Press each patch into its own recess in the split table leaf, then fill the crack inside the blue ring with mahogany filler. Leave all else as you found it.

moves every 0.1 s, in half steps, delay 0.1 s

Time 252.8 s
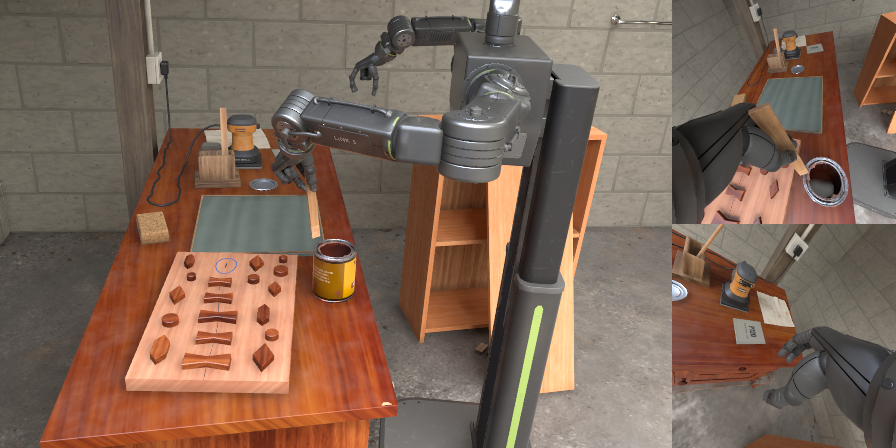C526 R525623724500600500414500551050t513508605i520570605m506571606r491534555l482533550e620578723 L495622538539590517563487423000t512471604i520459605m505456605r491464547l482465543e556579475

L530508504
hold
hold
hold
L503516501501496497500
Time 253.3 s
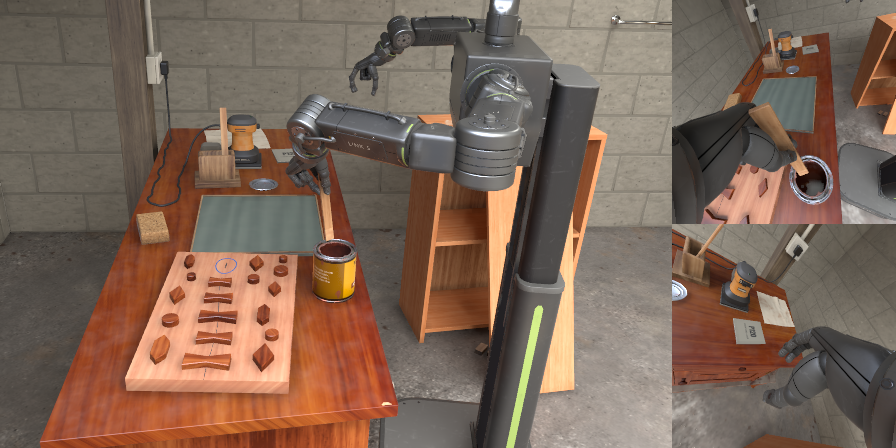C526 R525623724500600500414500551050t513508605i520570605m506571606r491534555l482533550e620578723 L499623539540590517563487423000t512470604i520459605m505456605r491464547l482465543e558580475

L504534500499494494500
L510564502499494494500
L517586499
L522596499
L521592497e502510499
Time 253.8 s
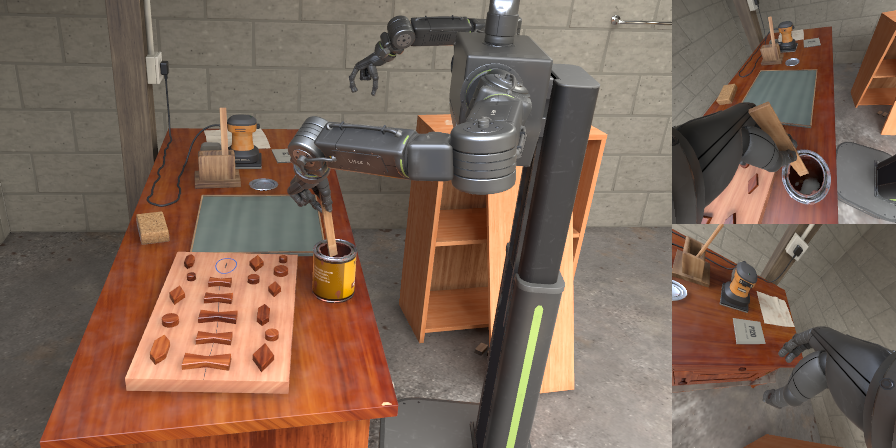C526 R525623724500600500414500551050t513508605i520570605m506571606r491534555l482533550e620578723 L500635539543589518564484425000t512470604i520459605m505456605r491464547l482465543e558581475

L519576498e497506499
L514558498e496502502
L507536497
L500518496
L497506495
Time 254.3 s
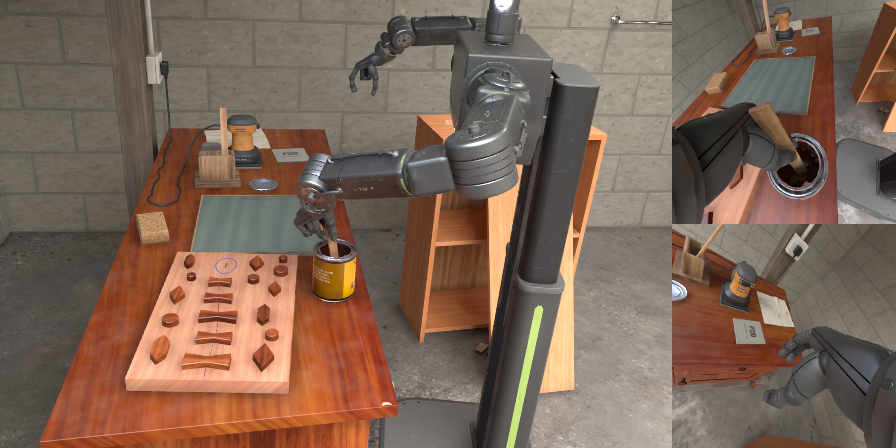C526 R525623724500600500414500551050t513508605i520570605m506571606r491534555l482533550e620577723 L503649538543589518564484425000t512470604i520459605m505457605r491464547l482465543e557583475

L496498495
L497486497
L496472500
L495450503
L493430503
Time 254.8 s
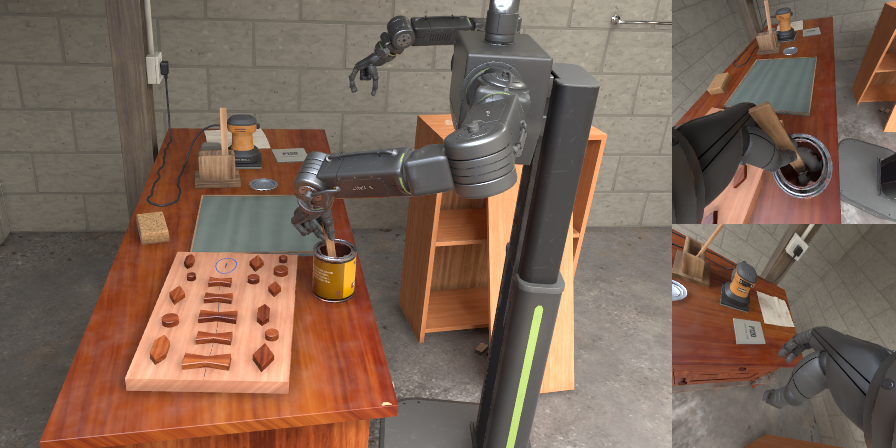C526 R525623724500600500414500551050t513508605i520570605m506571606r491534555l482533550e620577723 L501645538542589518565484425000t512470604i520459605m505457605r491464547l482465543e557582475

L491416504
L490412502
L490410502
L486416502
L470438496503498501500
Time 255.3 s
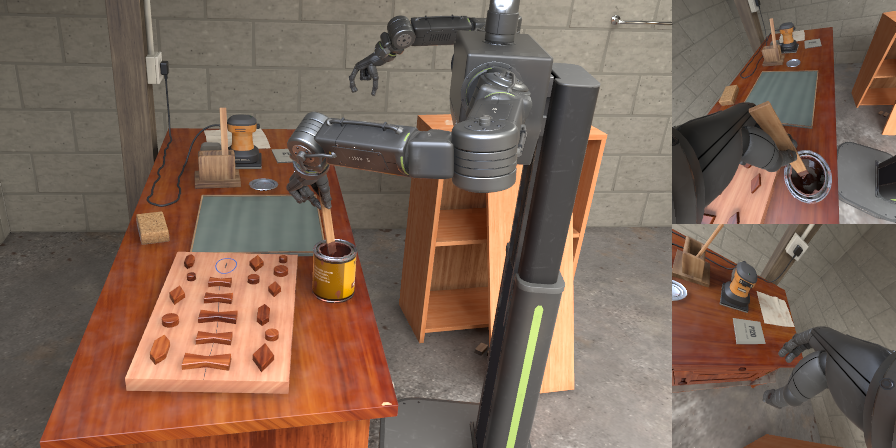C526 R525623724500600500414500551050t513508605i520570605m506571606r491534555l482533550e620577723 L499629539542589518565484425000t512470604i520459605m505457605r491464547l482465543e558581475

L448468487504496500500
L421490477510492498500e449482519
L404502469514486496500e441482525
L406510468520480495500
L420520470524472495500
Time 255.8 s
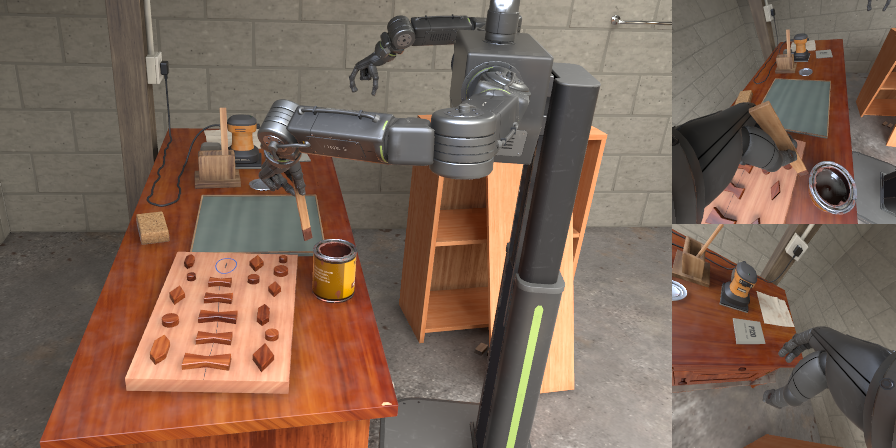C526 R525623724500600500414500551050t513508605i520570605m506571606r491534555l482533550e620577723 L484623535543587526568488428000t512470604i520459605m505457605r491464547l482465543e550577478

L441524477529470496500
L455528479529468496500
L460530479529468496500
L460530481531468495500
L459532482531468495500
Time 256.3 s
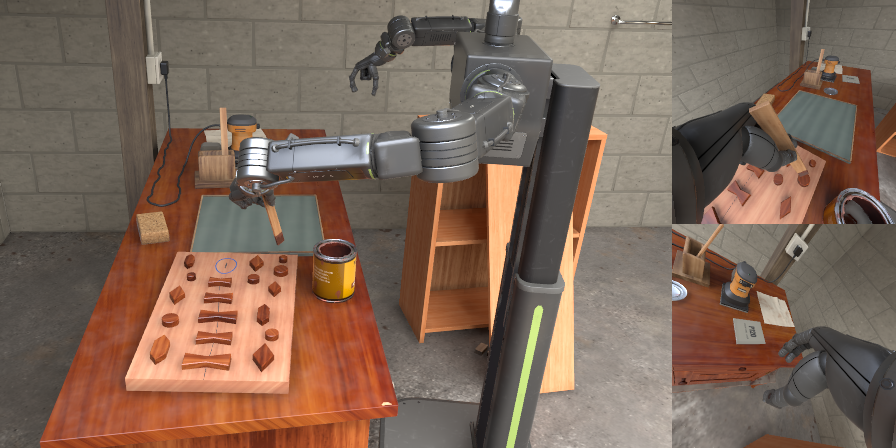C526 R525623724500600500414500551050t513508605i520570605m506571606r491534555l482533550e620578723 L471628531538576552582498443000t512470604i520459605m505457605r491464547l482465543e544580480

L459532482531468495500t503483493i498506497m500506497
L459530483528468494500e493536508
L461530483530468493500e493546508
L462530484530468493500e495558509
L459534483531468495500e499568512
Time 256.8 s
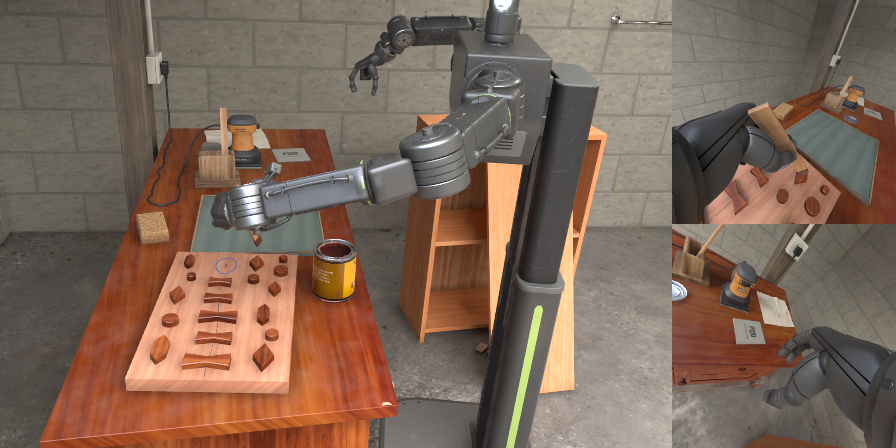C526 R525623724500600500414500551050t513508605i520570605m506571606r491534555l482533550e620577723 L461635528525558577594504466000t512470604i520459605m505456605r491464547l482465543e541589482

L455538483531468495500e495578518
L453548480528468494500e492584526
L454556481522476494500e480582538
L458560484514484498500e467574548
L467554491e465558549
